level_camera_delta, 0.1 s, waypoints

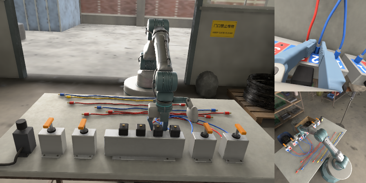R 122 519 717, 2 100 1, 100 -2 0, 13. Base. Camera 1369, 2 40 91, 100 -4 0

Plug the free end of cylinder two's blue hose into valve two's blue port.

R500494500500500500503 B500500500
